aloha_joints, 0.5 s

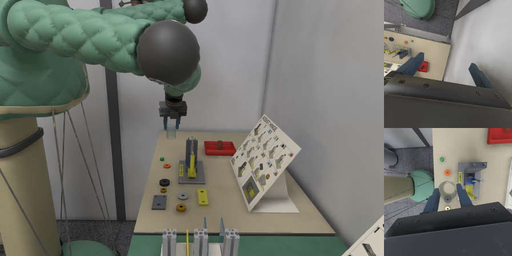R joints 85 33 -109 125 -104 52 -9, 528 55 241, -8 38 -92, 98 21 0, 41. L joints 99 -7 63 137 64 102 46, 301 577 641, 0 0 -100, 0 100 0, 110. Torso joints 863. Base. Camera 586 -992 602, 3 94 -33, 100 -2 3
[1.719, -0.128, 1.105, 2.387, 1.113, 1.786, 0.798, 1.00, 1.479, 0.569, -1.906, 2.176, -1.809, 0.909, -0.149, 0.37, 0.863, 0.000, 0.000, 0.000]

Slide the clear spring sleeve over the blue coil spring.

[1.720, -0.127, 1.105, 2.388, 1.113, 1.785, 0.796, 1.00, 1.502, 0.519, -1.857, 1.986, -1.631, 0.922, -0.341, 0.28, 0.864, 0.000, 0.000, 0.000]
